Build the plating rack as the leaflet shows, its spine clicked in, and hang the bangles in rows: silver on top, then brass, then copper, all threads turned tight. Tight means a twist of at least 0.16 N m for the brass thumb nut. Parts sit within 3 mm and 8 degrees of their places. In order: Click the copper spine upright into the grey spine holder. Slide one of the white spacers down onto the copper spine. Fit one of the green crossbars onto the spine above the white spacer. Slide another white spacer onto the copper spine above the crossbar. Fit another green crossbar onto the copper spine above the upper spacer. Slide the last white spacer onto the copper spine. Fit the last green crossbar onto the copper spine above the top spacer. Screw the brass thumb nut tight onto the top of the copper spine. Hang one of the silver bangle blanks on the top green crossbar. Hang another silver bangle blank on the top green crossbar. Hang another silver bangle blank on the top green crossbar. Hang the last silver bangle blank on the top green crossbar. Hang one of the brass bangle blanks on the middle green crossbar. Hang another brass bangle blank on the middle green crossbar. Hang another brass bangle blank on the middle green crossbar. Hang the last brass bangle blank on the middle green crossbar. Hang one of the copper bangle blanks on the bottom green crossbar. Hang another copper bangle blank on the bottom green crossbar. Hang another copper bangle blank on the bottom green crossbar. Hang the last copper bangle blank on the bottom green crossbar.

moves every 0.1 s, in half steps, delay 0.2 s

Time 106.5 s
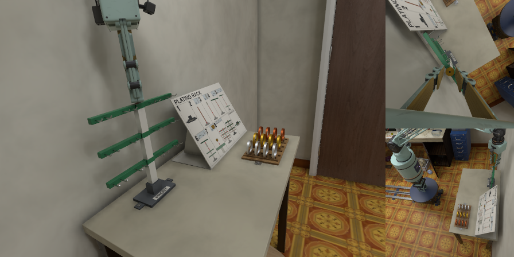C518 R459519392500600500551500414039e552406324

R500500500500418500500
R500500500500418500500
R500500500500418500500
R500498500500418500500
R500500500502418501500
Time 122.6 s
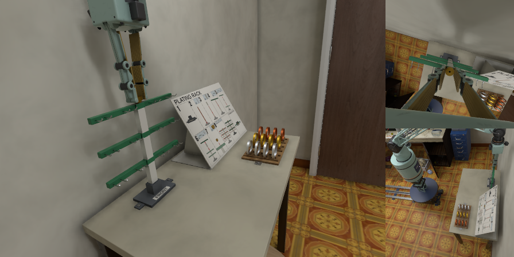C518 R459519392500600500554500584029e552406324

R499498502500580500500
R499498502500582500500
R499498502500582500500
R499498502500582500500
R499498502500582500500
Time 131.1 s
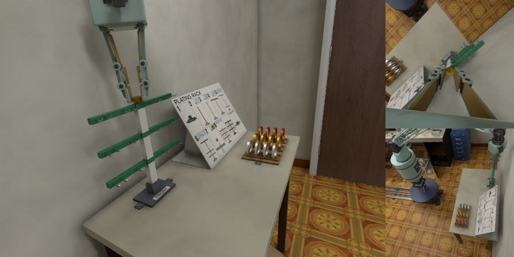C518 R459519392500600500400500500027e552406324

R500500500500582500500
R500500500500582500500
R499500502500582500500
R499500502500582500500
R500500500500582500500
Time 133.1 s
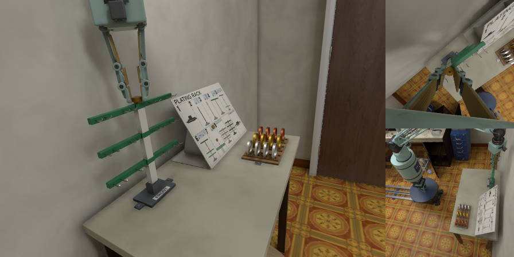C518 R459519392500600500600500497027e552407324

R500498500500582500500
R499498502500582500500
R499498502500582500500
R499498502500582500500
R500498500500582500500
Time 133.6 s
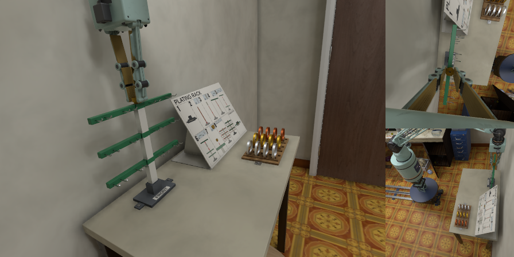C518 R459519392500600500575500434027e552407324

R500498500500582500500
R500498500500582500500
R499498502500582500500
R501498503500582500500
R500498500500578500500
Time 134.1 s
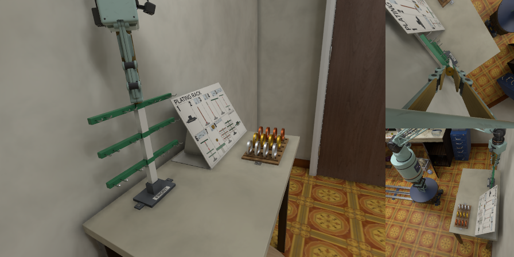C518 R459519392500600500508500400027e552407324

R500498500500564500500
R500498500500546500500
R500498500500524500500
R500498500500508500500
hold
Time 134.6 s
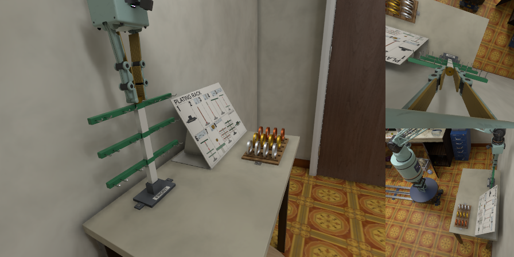C518 R459519392500600500458500409027e552407324

hold
R500498500500500500512
hold
hold
hold
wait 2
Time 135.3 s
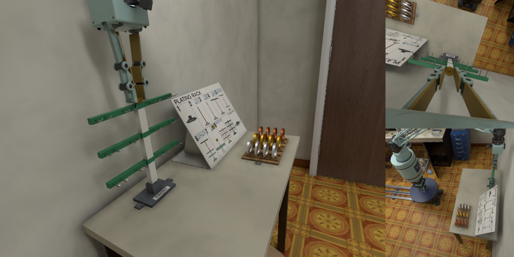C518 R459519392500600500457500410039e552407324

R500502500500494500500
R500502500500478500500
R500502500500458500500
R500500500500438500500
R500500500500424500500
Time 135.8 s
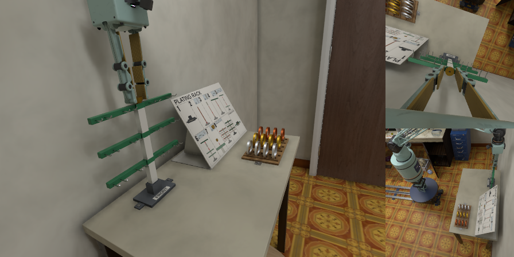C518 R459519392500600500468500405039e552407324

R500500500500418500500
R500500500500418500500
R500500500500420500500
R500500500500420500500
R500500500500418500500
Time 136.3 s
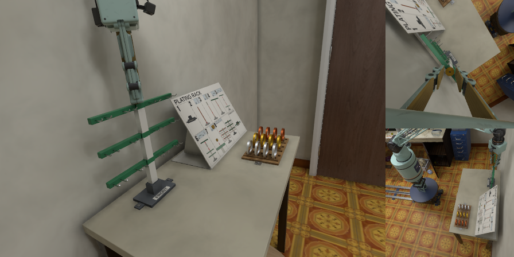C518 R459519392500600500538500407039e552407324

R500500500500418500500
R500500500500420500500
R500500500500420500500
R500500500500420500500
R502500501500418500500
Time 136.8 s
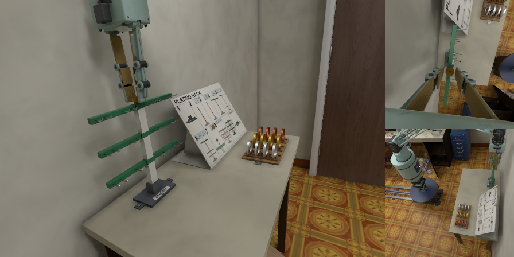C518 R459519392500600500594500466039e552407324

R502500501500418500500
R500500500500420500500
R498500499500420500500
R500500500500420500500
R500500500500418500500
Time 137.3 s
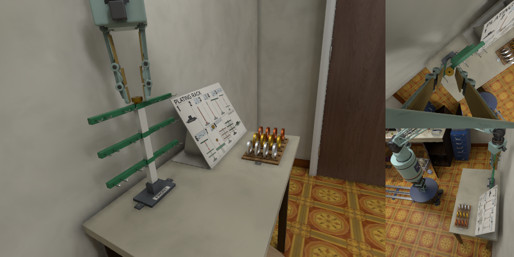C518 R459519392500600500594500534039e552406324

R500500500500418500500
R500500500500420500500
R500500500500420500500
R500500500500418500500
R500500500500418500500
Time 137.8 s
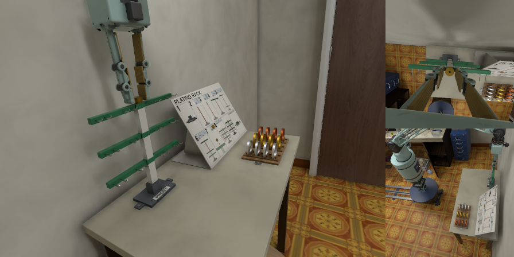C518 R459519392500600500538500593039e552407324

R500500500500422500500
R500500500500438500500
R500500500500458500500
R500500500502478501500
hold
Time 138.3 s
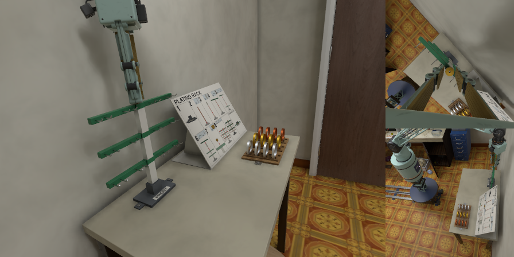C518 R459519392500600499479500598039e552407324

R500500500500500500500
R500500500500502500461
hold
R500498500500500500500
hold
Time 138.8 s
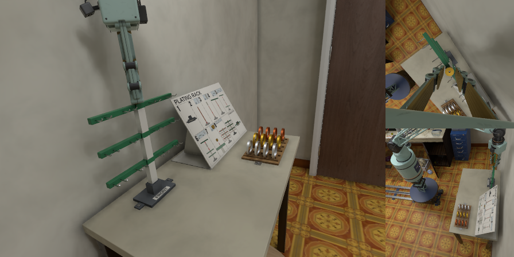C518 R459519392500600500473500596035e552406324

hold
hold
hold
hold
R502502501500516500500
R502502501500534500500
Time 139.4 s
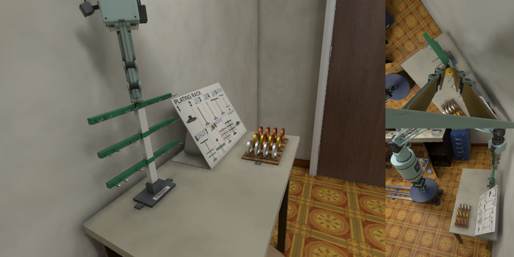C518 R459519392500600500474500597027e552406324

R500502500500556500500
R500502500498574499500
R500502500500582500500
R502502501500582500500
R502502501500582500500
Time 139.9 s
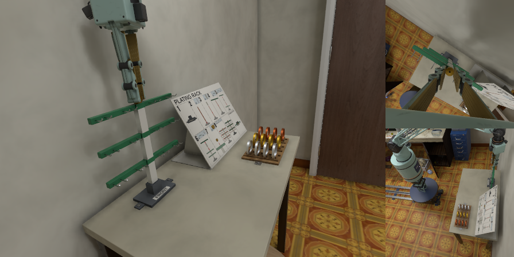C518 R459519392500600500527500596027e552406324

R501502503498582499500
R500502500500582500500
R500500500500582500500
R500500500500582500500
R500500500500582500500
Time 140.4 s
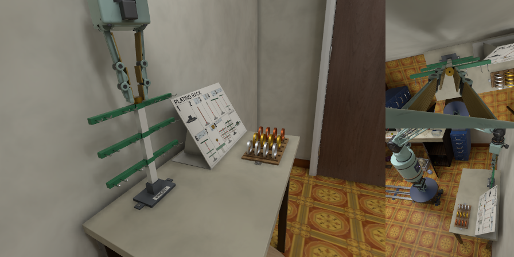C518 R459519392500600500587500550027e552406324

R500500500500582500500
R500500500500582500500
R500500500500582500500
R500500500500584500500
R500500500500586500500
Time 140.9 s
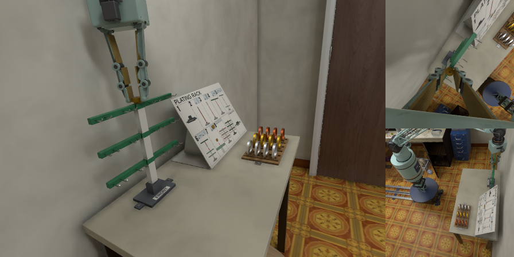C518 R459519392500600500595500470029e551407324

R500500500500586500500
R500500500500586500500
R500500500500574500500
R500500500500556500500
R500500500500536500500
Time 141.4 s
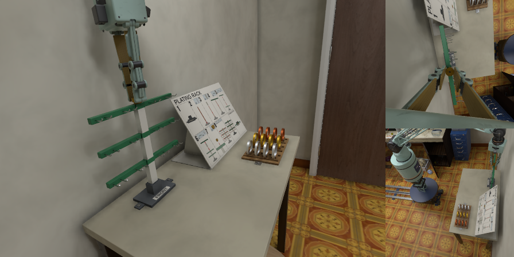C518 R459519392500600500556500417029e552407324

hold
hold
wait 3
R499502502
hold
hold
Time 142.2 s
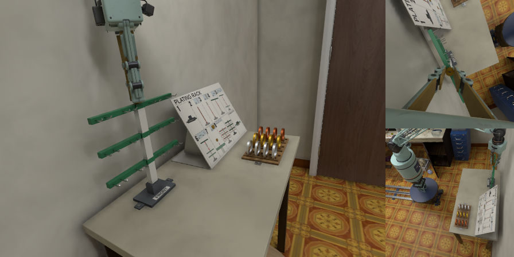C518 R459519392500600500543500410029e552407324

R500502500502504501513
hold
R499502502500502500500
hold
R500500500
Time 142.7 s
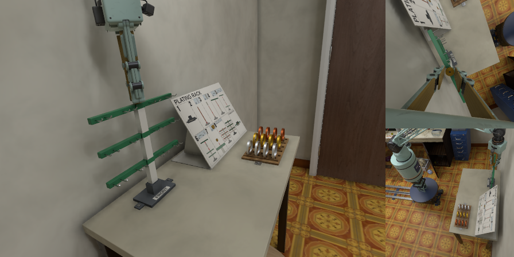C518 R459519392500600500542500409042e552407324

hold
hold
hold
R500482500
R506464502500498500500
R525458507503488497500
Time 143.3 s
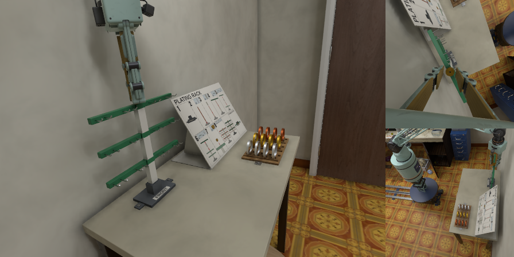C518 R459518392500600500542500409042e552406324

R549470512509476495504
R582492522514460493500
R608510531518448488507
R623524537519442486500
R625530538522440485503
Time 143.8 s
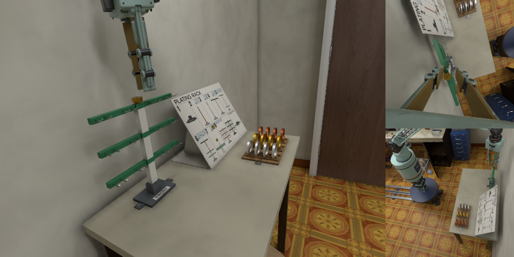C518 R472513396503600508561505421049e561391321

R626534541522440485500
R623540542522440483500
R619546542520440483500
R616550539520438484505
R613558535516438487500
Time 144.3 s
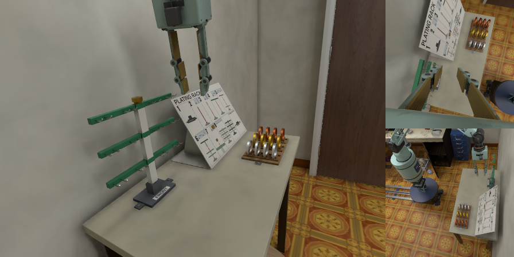C518 R509524408503595531596506473052e578374319

R610564527512438488503
R604570521508438491500
R600576516505440493503
R599582518502442496500
R595586521500444500503
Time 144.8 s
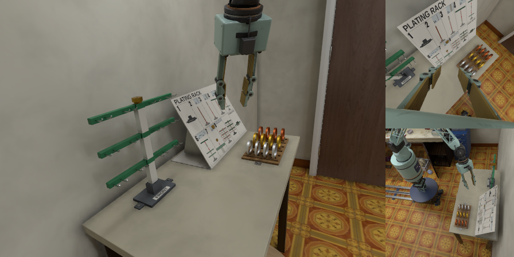C518 R534539415491592539597498526063e592370327

R580572517500456504500
R564558512500468504500
R554552510503472503500
R558554516505472504503
R568564518506468507500
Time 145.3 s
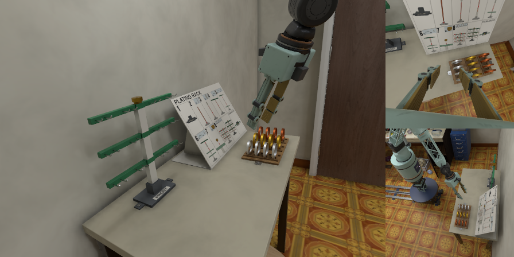C518 R555557420474591533577499564066e606377345

R570566519506466511500
R563560516505470513500
R547544512504478511500
R532526507503486508500
R518516503
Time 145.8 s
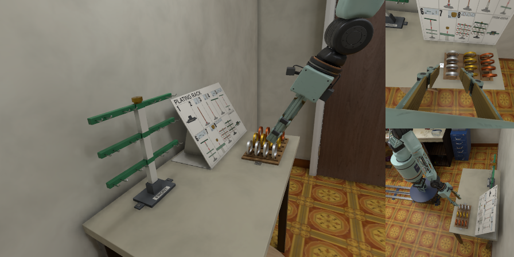C518 R572573424458586529556499583069e622390364

R508506501499498502500
hold
hold
hold
hold
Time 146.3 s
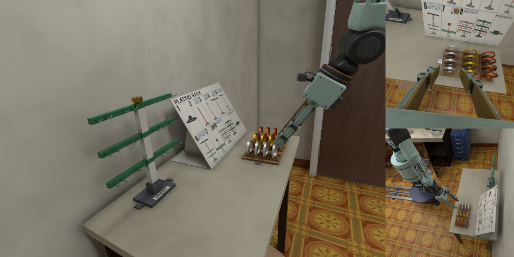C518 R575576425455585527552501585069e625392367

hold
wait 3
R498518504
R497536503
R494552504
R494550504502502501500
